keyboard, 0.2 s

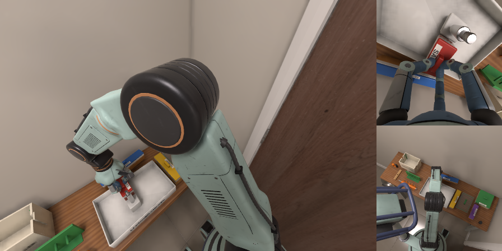R -283 538 254, 2 100 1, -71 2 -71, 6, tips 0 -16 146, 6 5 143, -6 5 143. Base. Head -45 40. Camera 635, 0 65 76, 100 0 0

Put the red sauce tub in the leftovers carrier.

> f15 z6
